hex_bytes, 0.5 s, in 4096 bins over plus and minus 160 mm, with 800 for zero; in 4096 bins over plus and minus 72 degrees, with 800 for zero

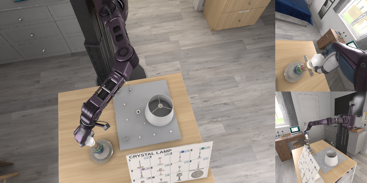R -252 920 188, 1 100 0, -65 1 -76, 24, tips 12 14 104, 12 65 105, 5 36 56, -8 34 50, -18 34 45. Base. Camera 1248, -3 91 42, 100 3 0

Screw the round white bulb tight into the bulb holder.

7FB8028007F17FE91B9EB7E87288137EA8E281980080080F8017FF8117FD7FF812800800800
